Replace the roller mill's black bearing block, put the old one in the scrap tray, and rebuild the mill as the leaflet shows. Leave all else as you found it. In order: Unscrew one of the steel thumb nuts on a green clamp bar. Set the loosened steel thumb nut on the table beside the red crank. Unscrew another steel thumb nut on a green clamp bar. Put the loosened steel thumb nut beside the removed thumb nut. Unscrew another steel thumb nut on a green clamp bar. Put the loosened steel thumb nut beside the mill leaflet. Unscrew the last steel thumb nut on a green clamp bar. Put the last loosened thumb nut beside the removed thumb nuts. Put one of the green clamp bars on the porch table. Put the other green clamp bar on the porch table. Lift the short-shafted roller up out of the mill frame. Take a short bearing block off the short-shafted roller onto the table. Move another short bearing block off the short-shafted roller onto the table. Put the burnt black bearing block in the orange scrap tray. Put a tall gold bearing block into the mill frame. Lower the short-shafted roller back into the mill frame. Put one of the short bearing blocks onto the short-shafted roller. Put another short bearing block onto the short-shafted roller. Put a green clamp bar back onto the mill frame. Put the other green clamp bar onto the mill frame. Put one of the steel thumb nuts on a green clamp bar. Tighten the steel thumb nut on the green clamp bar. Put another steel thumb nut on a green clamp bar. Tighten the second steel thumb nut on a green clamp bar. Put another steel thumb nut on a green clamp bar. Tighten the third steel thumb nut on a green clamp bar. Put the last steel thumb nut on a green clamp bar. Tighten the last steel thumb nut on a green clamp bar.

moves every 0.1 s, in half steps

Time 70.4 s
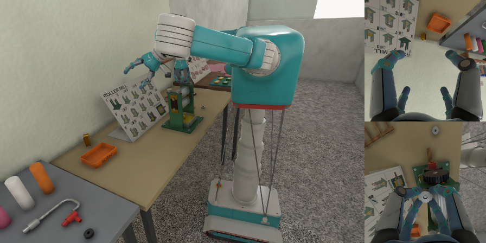C529 R496595540500600500523500403022t500482622i519500622m500518623r483500622e536542599 L450562459424564508538554425104t500559623i559500623m500442624r441500623e497516384

R502498501500390500500
R500498500500390500500
R500498500502390501500
R500498500502392501500
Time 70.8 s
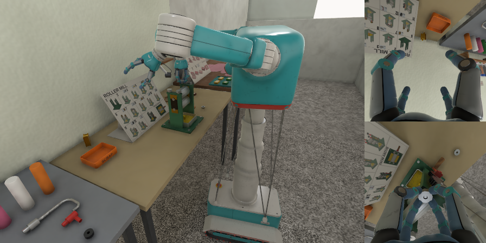C529 R496595540500600500586500449022t500482622i519500623m500518623r483500622e536542599 L450562459424564508538554425104t500559623i559500623m500442624r441500623e497516384

R500498500502390501500t500508496i486500493m499485493r514500493
R500498500500390500500t500509495i484500492m499483491r516500492
R500498500500392500500t500511495i482500491m499482490r517500491
R500498500502390501500m499482490
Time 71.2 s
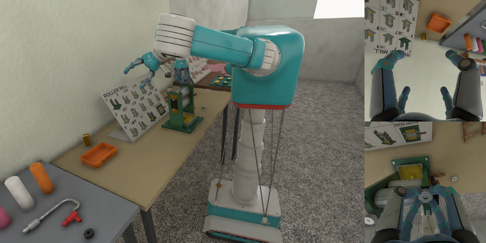C529 R496595540500600500596500527022t500482622i518500622m500518622r483500622e536542599 L450562459424564508538554425104t500559623i559500623m500442624r441500623e497516384

R500496500502390501500m499482491
R500496500502390501500m499482491
R500498500500390500500
R500498500500390500500
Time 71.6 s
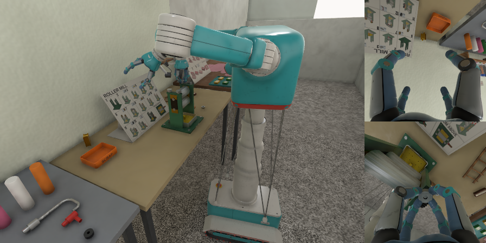C529 R496595540500600500545500589022t500482622i518500622m500517622r483500622e536541599 L450562459424564508538554425104t500559623i559500623m500442624r441500623e497516384

R500496500500390500500
R500496500502392501500
R500498500502392501500m499482491
R501498498502390501500m499483491
